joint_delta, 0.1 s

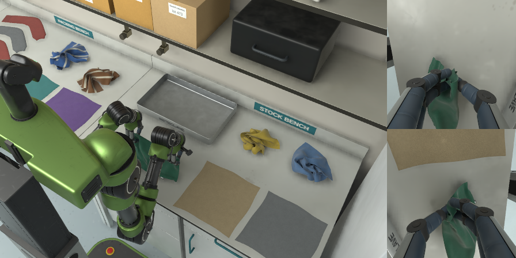R joints -13 -3 127 -10 -86 -167, 460 -151 95, -3 0 -100, -100 5 3, 0, tips 0 -5 146, 12 5 147, -12 7 147. L joints -25 1 123 -14 -87 -160, 464 74 95, -3 0 -100, 100 -1 -3, 0, tips 0 6 146, 12 -8 147, -12 -7 147. Torso joints 696. Base. Camera -282 -729 1437, 53 35 -77, 54 -84 -1

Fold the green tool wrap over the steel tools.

R506528488505486490501t500529482i500478487m500478488 L507523493502485493500t500471482i500523487m500521489 B500500500
